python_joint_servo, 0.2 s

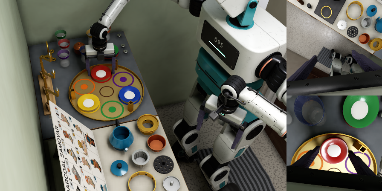R joints 85 70 -111 92 87 -65 134, 429 -435 25, 0 0 -100, -93 36 0, 107. L joints 106 66 -87 136 107 -97 97, 300 240 258, 0 0 -100, 43 -90 0, 128. Torso joints 388. Base. Camera 957 722 1352, -36 -53 -76, -86 51 5
right.servo_j([1.481, 1.216, -1.932, 1.609, 1.521, -1.130, 2.347])
right.gripper.move(0.107)
left.servo_j([1.856, 1.150, -1.524, 2.380, 1.875, -1.698, 1.700])
left.gripper.move(0.128)
torso.move(0.388)
base.move(0.000, 0.000, 0.000)

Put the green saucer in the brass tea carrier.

right.servo_j([1.495, 1.227, -1.923, 1.623, 1.522, -1.153, 2.348])
